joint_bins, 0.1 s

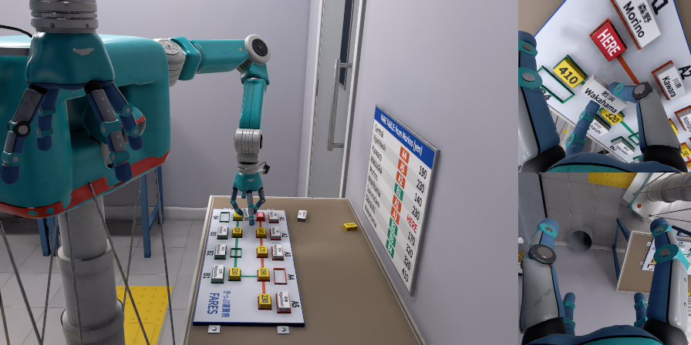R joints 93 86 -62 113 -64 104 156, 366 -329 1281, 0 -1 -100, 23 97 -1, 126, tips 0 -73 123, 72 0 123, 0 72 123, -72 0 123. L joints 58 86 -111 131 -131 47 105, 232 402 875, 1 1 -100, 84 54 1, 21, tips 0 16 123, 90 0 113, 0 -18 123, -90 0 113. Torso joints 569. Base. Camera 717 -666 1435, -36 86 -35, 92 40 3

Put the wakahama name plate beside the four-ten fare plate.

128 128 128 128 128 128 128 255 128 128 128 128 128 128 128 128 128 128 128 128 122 133 120 134 109 125 131 12 128 128 128 128 128 128 128 128 128 128 128 128 128 128 128 128
